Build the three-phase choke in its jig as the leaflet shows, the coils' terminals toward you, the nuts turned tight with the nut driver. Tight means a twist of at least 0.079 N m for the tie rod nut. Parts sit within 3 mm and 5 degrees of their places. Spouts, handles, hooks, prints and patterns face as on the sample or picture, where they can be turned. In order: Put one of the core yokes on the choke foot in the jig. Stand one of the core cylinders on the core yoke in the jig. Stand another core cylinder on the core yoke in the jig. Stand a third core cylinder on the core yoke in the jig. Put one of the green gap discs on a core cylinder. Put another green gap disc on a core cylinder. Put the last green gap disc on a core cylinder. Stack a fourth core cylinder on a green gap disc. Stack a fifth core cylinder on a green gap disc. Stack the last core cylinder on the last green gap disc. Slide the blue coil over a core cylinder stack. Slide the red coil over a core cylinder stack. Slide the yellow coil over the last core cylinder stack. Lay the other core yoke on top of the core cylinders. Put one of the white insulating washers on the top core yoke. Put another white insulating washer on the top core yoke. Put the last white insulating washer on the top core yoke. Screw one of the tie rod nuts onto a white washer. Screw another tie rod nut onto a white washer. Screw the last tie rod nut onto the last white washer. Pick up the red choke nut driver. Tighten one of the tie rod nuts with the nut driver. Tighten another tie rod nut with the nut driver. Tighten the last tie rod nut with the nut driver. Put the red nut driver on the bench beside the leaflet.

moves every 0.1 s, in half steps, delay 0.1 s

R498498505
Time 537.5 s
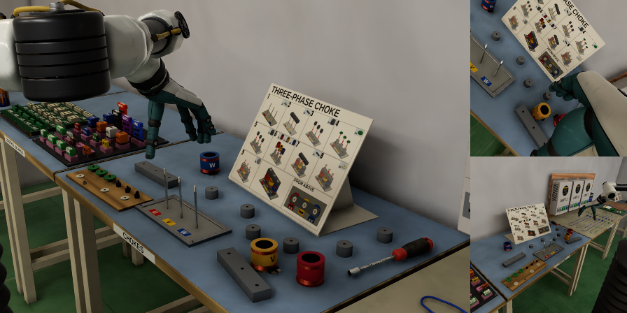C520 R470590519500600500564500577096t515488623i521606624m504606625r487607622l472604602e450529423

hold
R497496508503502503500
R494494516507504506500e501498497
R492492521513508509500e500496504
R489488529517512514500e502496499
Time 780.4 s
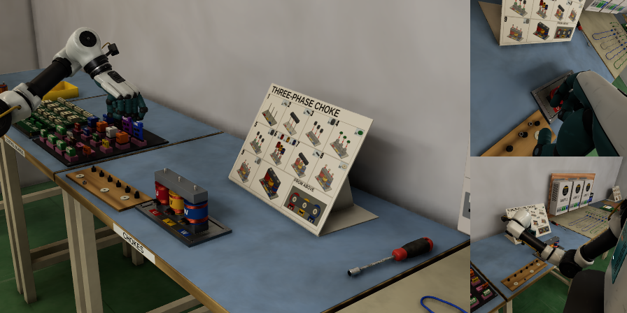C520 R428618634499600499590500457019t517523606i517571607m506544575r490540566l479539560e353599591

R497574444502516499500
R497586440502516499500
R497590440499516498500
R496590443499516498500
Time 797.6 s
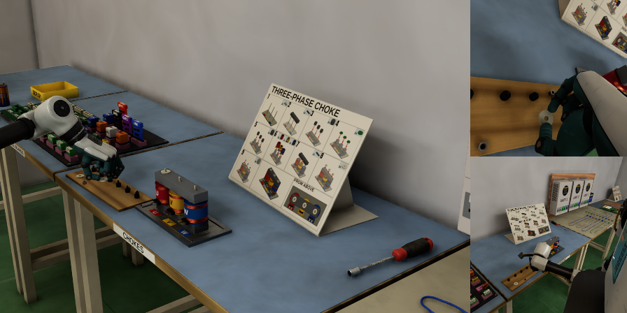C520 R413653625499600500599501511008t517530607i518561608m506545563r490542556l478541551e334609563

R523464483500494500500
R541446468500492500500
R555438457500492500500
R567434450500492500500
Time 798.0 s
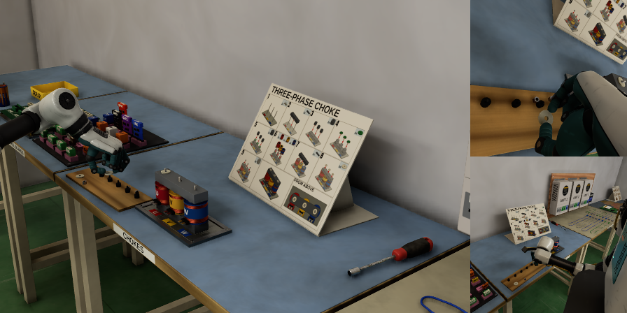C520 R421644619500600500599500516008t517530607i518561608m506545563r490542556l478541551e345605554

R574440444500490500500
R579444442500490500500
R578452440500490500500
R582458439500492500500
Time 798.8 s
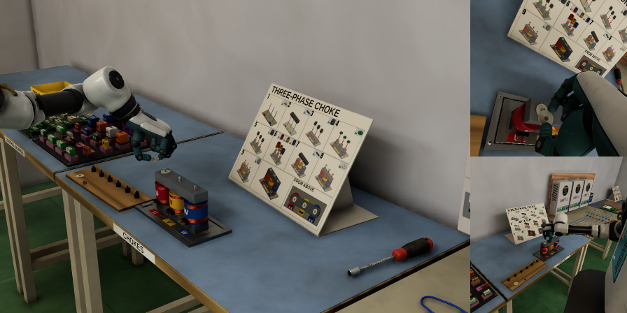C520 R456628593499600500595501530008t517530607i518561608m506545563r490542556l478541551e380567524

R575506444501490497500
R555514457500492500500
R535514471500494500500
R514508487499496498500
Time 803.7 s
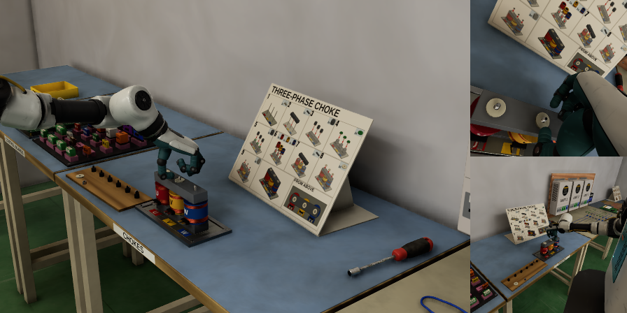C520 R466634584500600500593500537017t517524606i517570607m506544574r490540566l479539560e381568526

R428474564500466500500
R420488570500466500500
R415500574501468502500
R416506576501468502500
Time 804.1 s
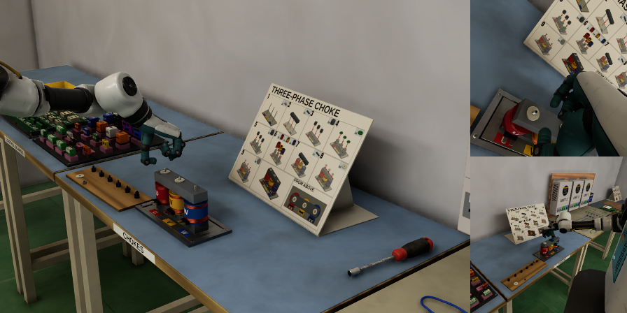C520 R453629596500600500583500556018t517523606i517570607m506544574r490540566l479539560e381562522

R418512575500470500500
R416516576500470500500
R418520575500472500500
R419522574501472502500
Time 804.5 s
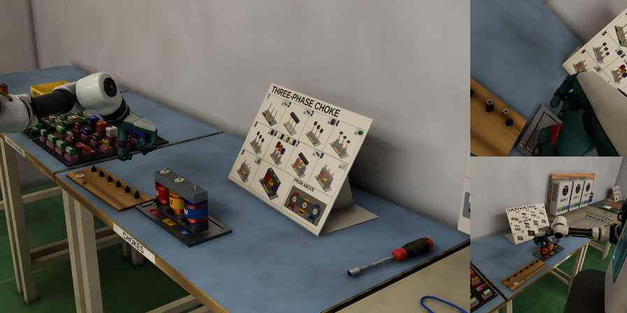C520 R436632611500600500569500573018t517523606i517570607m506544574r490540566l479539560e374578527

R419526572501474502500
R419528572500474500500
R420530571500472500500
R420532571500470500500
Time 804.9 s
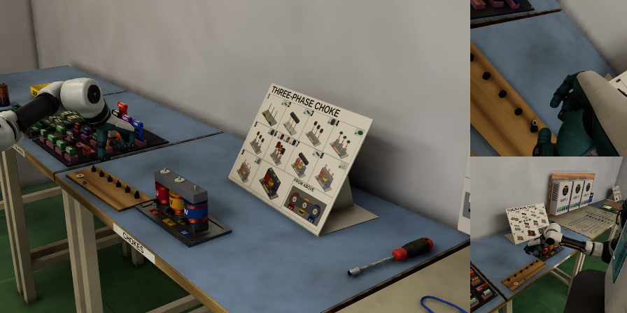C520 R419637626500600500553500584018t517523606i517570607m506544574r490540566l479539560e360595540

R422536571500470500500
R424538570500470500500
R425538567500470500500
R433538559500470500500
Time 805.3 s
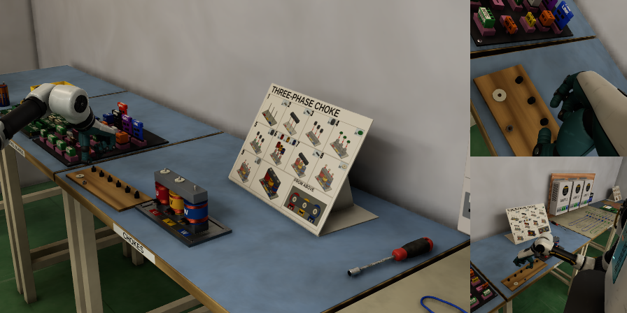C520 R401646643500600500531500595018t517523606i517570607m506544574r490540566l479539560e342607561

R448530546500474500500
R465520529500482500500
R482508515500490500500
hold
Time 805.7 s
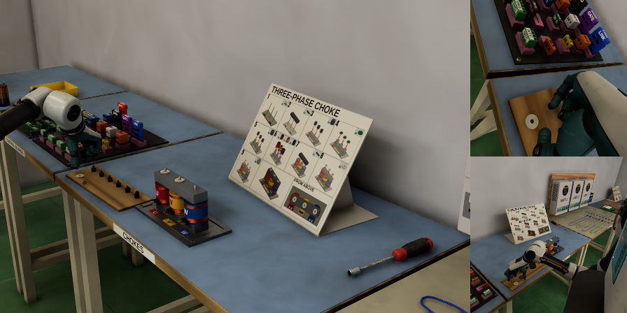C520 R392652651500600500516500599018t517523606i517570607m506544574r490540566l479539560e337608568

hold
hold
hold
R497512497
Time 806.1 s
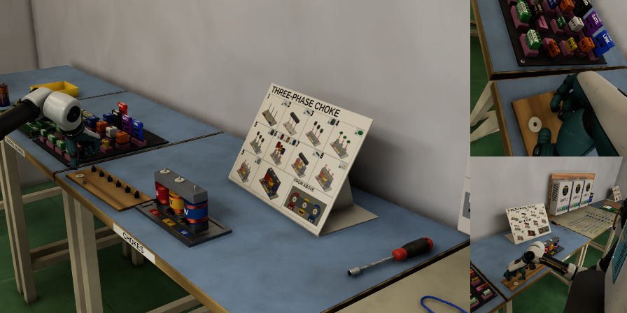C520 R391653651500600500515500599018t517523606i517570607m506544574r490540566l479539560e337608569

R498526495
R497532497
R497526499
R498520501
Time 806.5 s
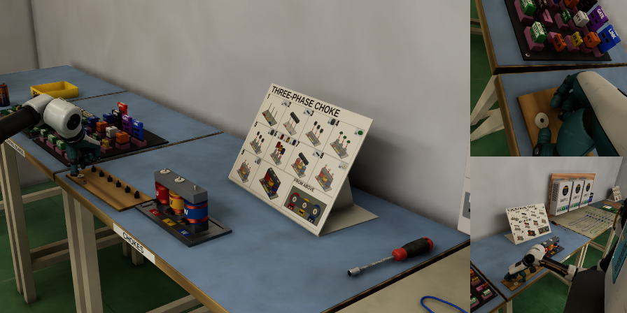C520 R391658651500600500515500599018t517523606i517570607m506544574r490540566l479539560e337608568

R498514501
R498506501
hold
hold
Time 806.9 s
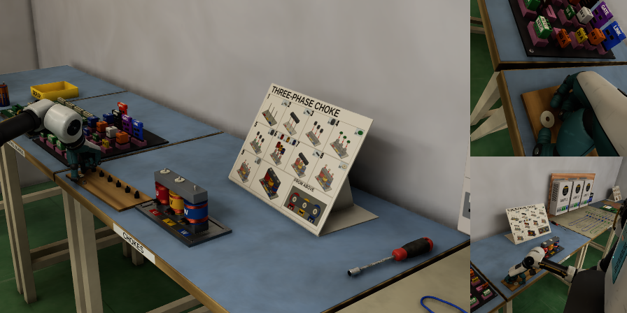C520 R391661651500600500515500599018t517523606i517570607m506544574r490540566l479539560e336608569

hold
hold
R500498500i500501501
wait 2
Ri499501501
R498500501
Rt500505500i500495501
hold
R497500499500500500500i500495500
Ri501495500
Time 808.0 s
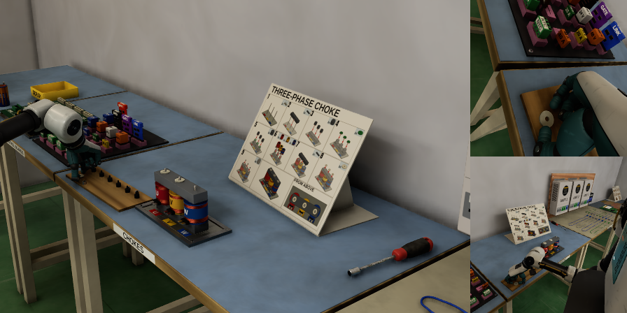C520 R391661651500600500515500599013t517527606i517567608m506544574r490540566l479539560e336608569

Ri501495500
Rt500502500i500495500
Rt500503500i500495500
Rt500501500i500499500
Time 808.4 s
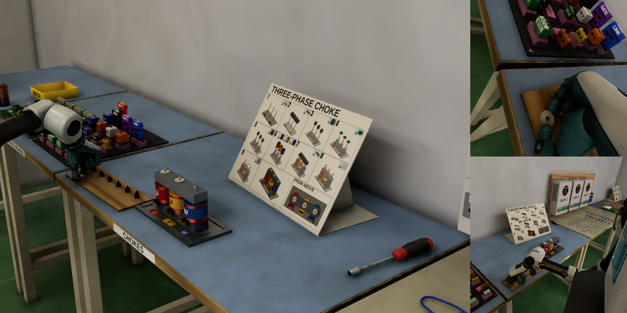C520 R391661650500600500515500599009t517529607i518562608m506544574r490540566l479539560e336608568

Rt501502499i501498499m500500499r500500499l500500499
R500500500t501504497i501495497m500500497r500500497l500500498
Rl501500497
Rm500500497r500500497
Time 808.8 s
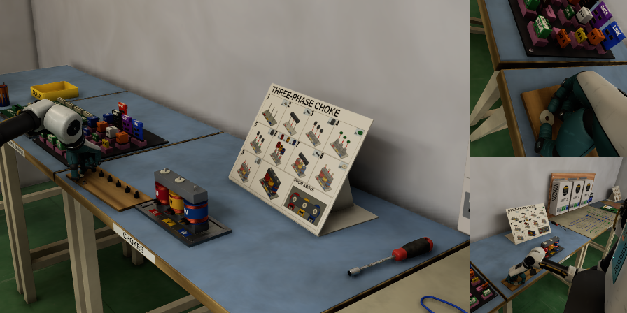C520 R391661650500600500515500599008t518530607i518562608m506544573r490540565l479539559e336608568

Rt499503498m500500497r500500497l501501497
Rm500500497r500500497
hold
Rm500500497r500500497l500500498
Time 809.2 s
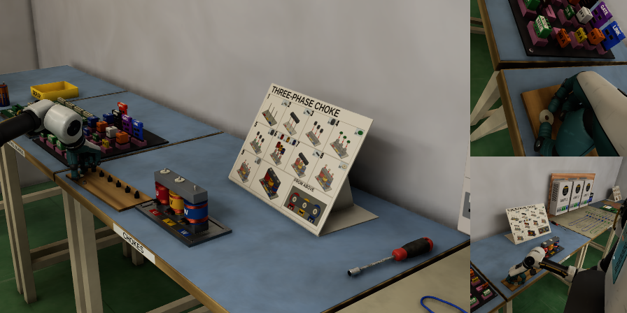C520 R391661650500600500515500599007t519530606i518562608m506544568r490540561l479540555e336608568

hold
Rt498503498m500500497r500501497l500500498
hold
Rm500501498l500501499
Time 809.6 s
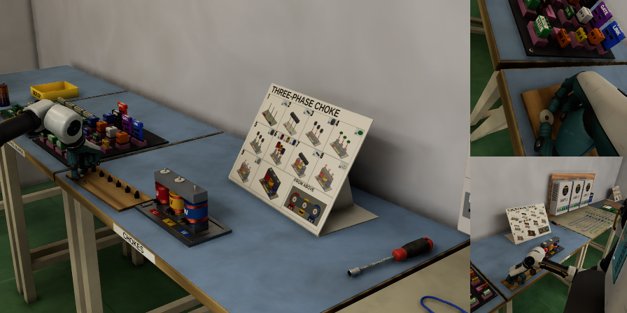C520 R391661650500600500515500599007t518530606i518562608m506544565r490541557l479540552e336608568

R498494501
R498486501m500501498r499501499l500501499
R499474503
R499464503
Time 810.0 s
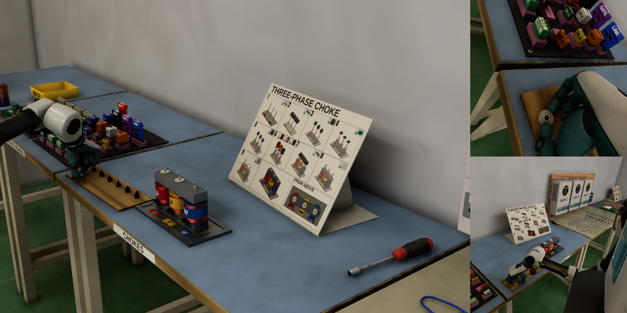C520 R391659650500600500515500599008t517531606i518562608m506545563r490541557l478541551e336608568

R498464501i501494497r500502499l500501499
R498470501
R498484501
R498492501
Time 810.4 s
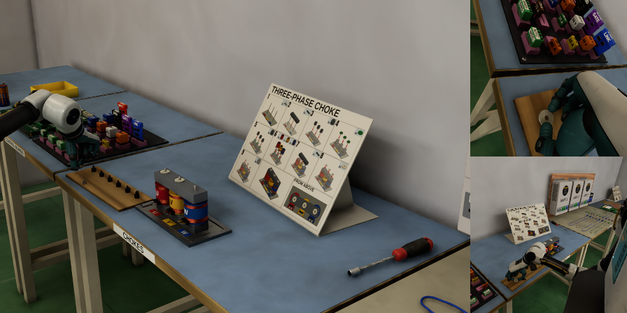C520 R391653650500600500515500599008t517531606i518562608m506545562r490543556l478542550e337608568

hold
hold
R511486491500504500500
R525472478500508500500
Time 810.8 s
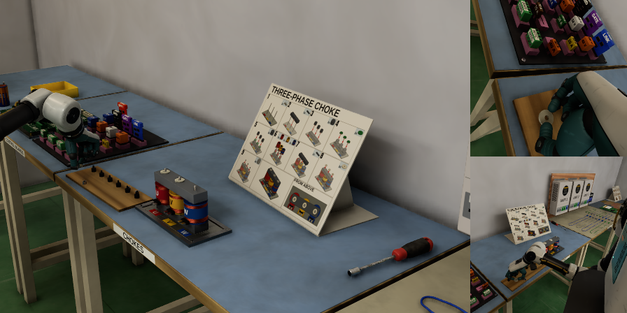C520 R392652650500600500516500599008t517531606i518562608m506545562r490543556l478542550e338608567

R546460457500510500500
R560454444500512500500
R571454435500514500500
R574458431500514500500
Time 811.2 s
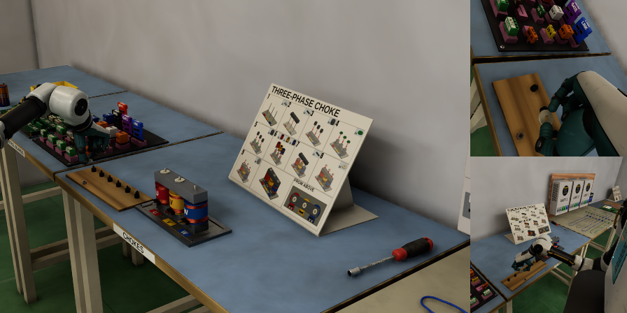C520 R402645641500600500523500597008t517531606i518562608m506545562r490543556l478542550e346605558

R577462428500514500500
R579464427500514500500
R579470427500514500500
R581474426500512500500
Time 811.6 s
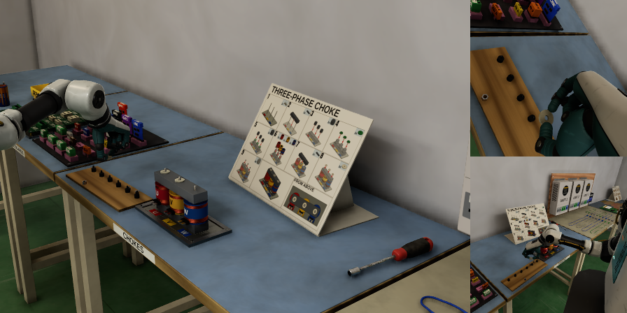C520 R419638625500600500532500595008t517531606i518562608m506545562r490543556l478542550e364593539

R581476426500512500500
R581478426500512500500
R581482426499512498500
R581484428499512498500
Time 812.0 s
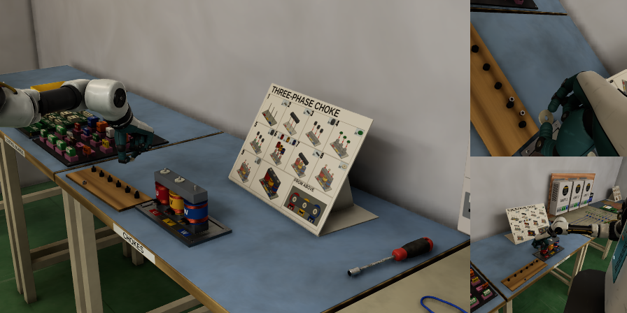C520 R436634609499600500541500591008t517531606i518562608m506545562r490543556l478542550e378572526

R580484429500512500500
R576486430500512500500
R576488430499512498500
R572492432499512498500
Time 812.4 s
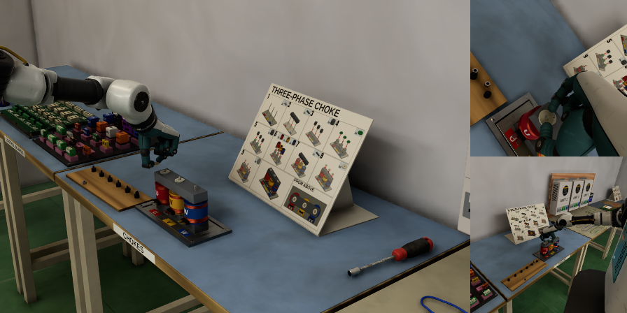C520 R453631594500600501549500587008t517531606i518562608m506545562r490543556l478542550e385556523

R569492434500512500500
R569494434498514501500
R569496435498514501500
R565500440499514498500
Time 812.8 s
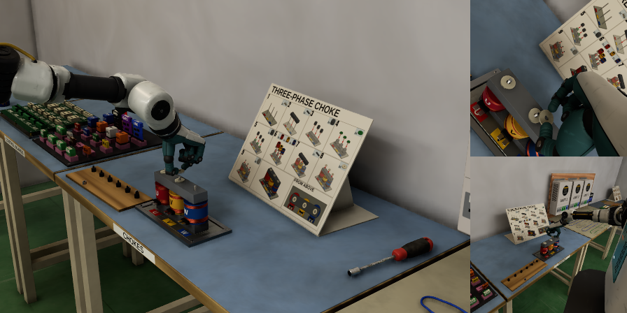C520 R469630580499600500557500582008t517531606i518562608m506545562r490543556l478542550e387556526

R550500451499512498500
R533502465498510501500
R515500484
hold
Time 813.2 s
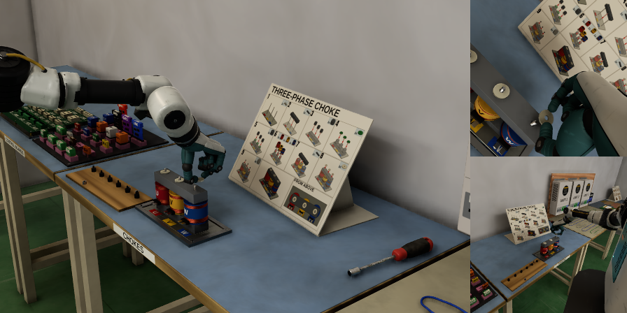C520 R479631571499600501563500578008t517531606i518562608m506545562r490543556l478542550e389562534

R496494500499500498500
hold
hold
hold
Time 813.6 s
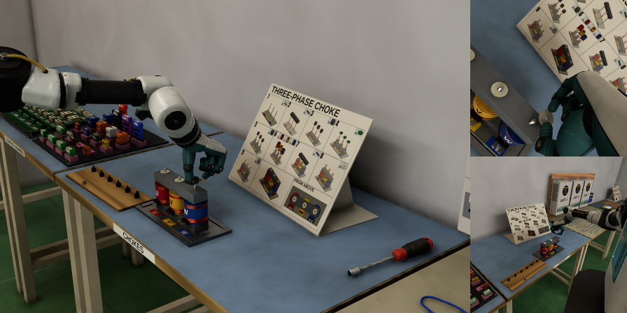C520 R479632571499600500563500578008t517531606i518562608m506545562r490543556l478542550e390562536

hold
R495494502
R494492501
R494492501
hold
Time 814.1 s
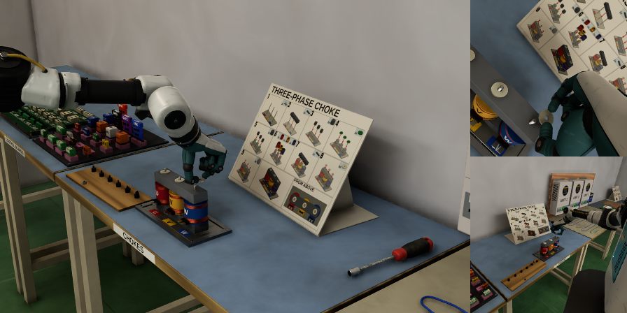C520 R479631570499600500563500578008t517531606i518562608m506545562r490543556l478542550e389562535

hold
hold
R487504501
R478512501
R480512500
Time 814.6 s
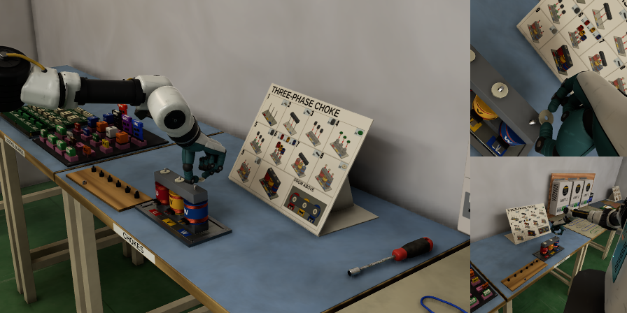C520 R479632571499600500563500578008t517531606i518562608m506545562r490543556l478542550e389562534

R489506501
R494504501t498502498i501493497
R496504502
hold
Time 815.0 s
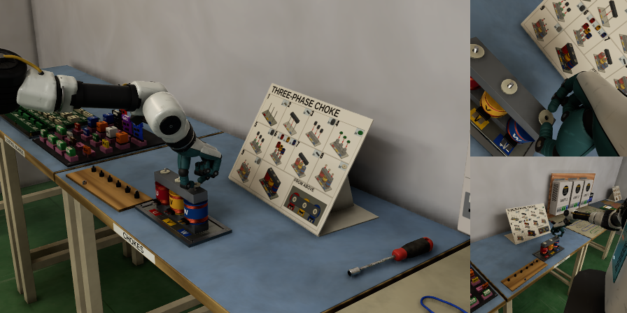C520 R477634571499600500563500578008t517531606i518562608m506545562r490543556l478542550e388562533

hold
hold
R494500501t501500499i501497498m500500501l500500501
R494504501t501499499m500499502r500499502l501499502
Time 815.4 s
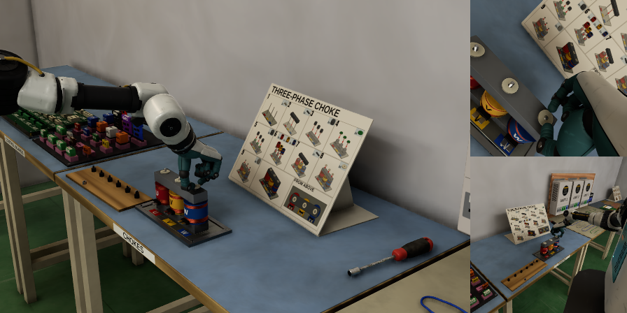C520 R477635571499600500563500578008t516531606i518562608m506545562r490543556l478542550e388563533

R496508500m500499503r500499503l501499503
R496506502i500497499m500499503r500499503
Rt500501499m500500502
Rt500502499
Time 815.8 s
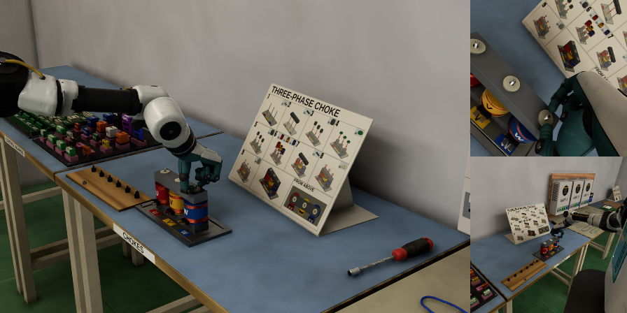C520 R477637571499600500563500578008t517529606i518561607m506544565r490542559l479541553e388564535

R494496501i501497499
hold
Rr500500499
Ri500497499
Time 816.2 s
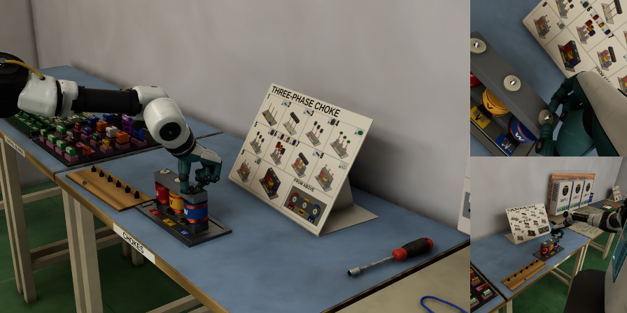C520 R477637571499600500563500578008t517530606i518561607m506544566r490542559l478541553e388564535

Rt500501500i500499500r500500499
Rt500499500i500501500r500500501
Rt500496500i500503500
Rt499494500i499505500
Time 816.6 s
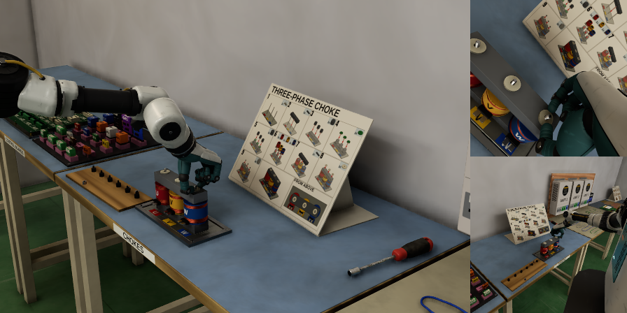C520 R477637571499600500563500578008t517530606i518562608m506544566r490542559l478541553e388564535

Rt500496500i499508500m500500503r500499503l500500502
Ri498508500m500500505r500499504l500500503
Ri499507500m500500506r500499504
Ri499504501r500499503
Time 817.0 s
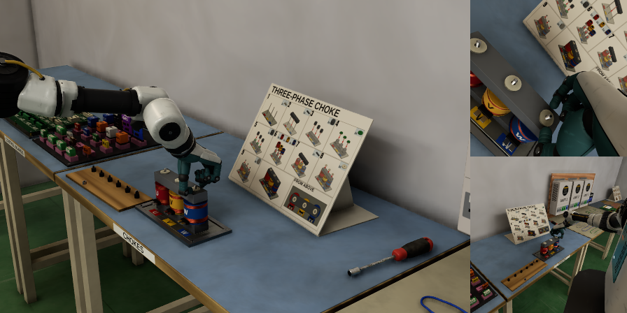C520 R476637571499600500563500578017t516525606i517569607m506544569r490541562l478541555e388564535

Ri500501501m500500503r500500502l500500502
Ri500498500r500500502
Ri500497500
Rl500499501
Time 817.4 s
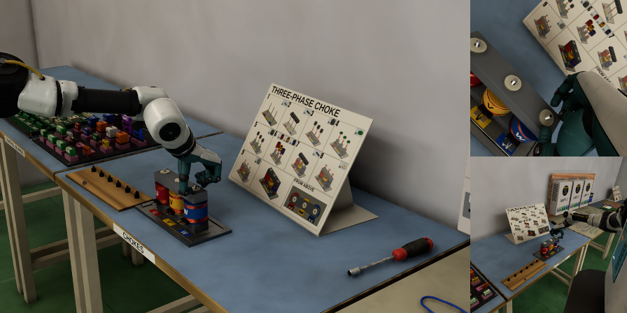C520 R477637571499600500563500578018t517524606i517571608m506544574r490541566l478541558e388564535

R496492502t501504500i501495500l501498502
R496480502i501495500
R493464503i500500499
R477454522499504498500t500502500i499502500
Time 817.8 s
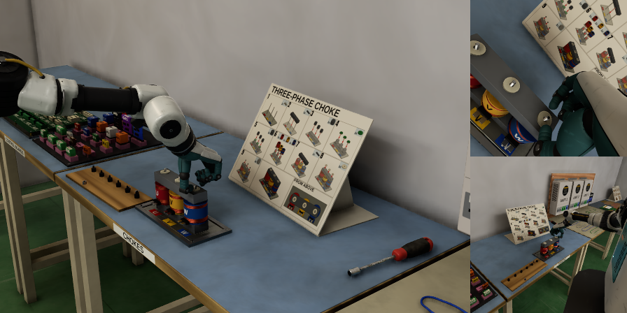C520 R477635571499600500563500578012t517528606i518566608m506544574r490541566l479539560e388564534

R457454546499508498500t500498500i500498500l500500499
R438470566500510500500t500500499i501494499m500500498r500500498l500500498
R428488579500510500500t500499500i500499500m499500500r500499500l500500499
R425506582501508502500t500504499i500499499m500500499r500500499
